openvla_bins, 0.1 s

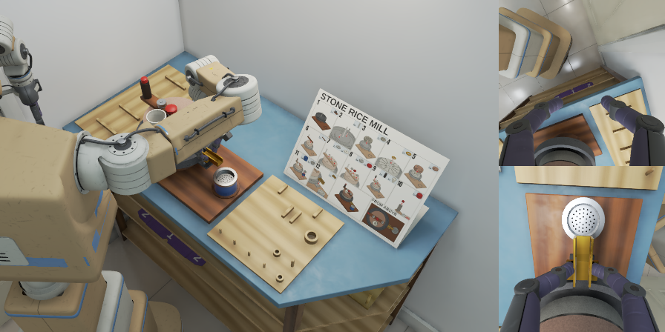R -118 -38 1461, 0 64 77, -66 58 -48, 17, tips 0 -16 145, 0 18 146. L -590 -129 1382, 0 64 77, -45 -68 57, 50, tips 0 34 146, 0 -33 147. Base. Camera 1229, 0 -64 -77

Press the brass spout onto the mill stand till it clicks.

128 128 130 128 128 128 5 128 128 128 128 128 128 128 128 128 128 128 128 102 128 128 128 128 128 128 128 128 128
